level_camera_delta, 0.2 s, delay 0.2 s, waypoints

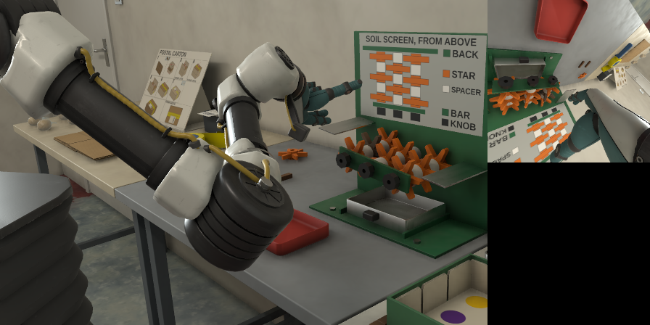R 159 215 1021, 88 6 48, -41 62 67, 96, tips 15 -12 123, 24 105 124, 6 106 125, -10 40 66, -22 39 59. Base. Camera 480, -2 30 95, 100 8 0

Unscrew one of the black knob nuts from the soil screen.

R492543498476497473500t500500500i499500500m500500500r500500500l500500500 B499500500
